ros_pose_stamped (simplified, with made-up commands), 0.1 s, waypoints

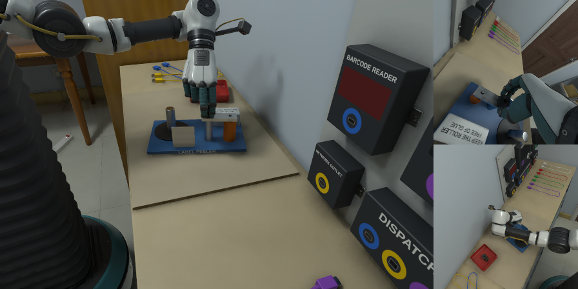R 557 -297 113, 0 0 -100, -42 -91 0, 25, tips 15 26 124, 24 66 126, 6 66 125, -10 43 56, -22 42 51. Base. Camera 311 -850 443, 36 73 -59, 90 -43 1
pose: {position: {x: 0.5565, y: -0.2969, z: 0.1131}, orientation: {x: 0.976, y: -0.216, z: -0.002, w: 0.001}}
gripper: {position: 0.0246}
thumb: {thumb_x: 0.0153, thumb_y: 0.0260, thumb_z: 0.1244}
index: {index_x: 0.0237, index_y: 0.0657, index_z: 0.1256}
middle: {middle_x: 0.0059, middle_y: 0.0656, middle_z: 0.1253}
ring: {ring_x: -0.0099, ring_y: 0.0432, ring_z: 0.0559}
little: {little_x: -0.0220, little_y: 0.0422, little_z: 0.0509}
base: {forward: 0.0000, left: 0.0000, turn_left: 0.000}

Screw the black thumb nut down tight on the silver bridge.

pose: {position: {x: 0.5574, y: -0.2969, z: 0.1138}, orientation: {x: 0.999, y: 0.039, z: -0.003, w: 0.000}}
gripper: {position: 0.0365}
thumb: {thumb_x: 0.0151, thumb_y: 0.0212, thumb_z: 0.1245}
index: {index_x: 0.0239, index_y: 0.0725, index_z: 0.1258}
middle: {middle_x: 0.0063, middle_y: 0.0727, middle_z: 0.1256}
ring: {ring_x: -0.0099, ring_y: 0.0412, ring_z: 0.0589}
little: {little_x: -0.0215, little_y: 0.0407, little_z: 0.0539}
base: {forward: 0.0000, left: -0.0002, turn_left: 0.000}
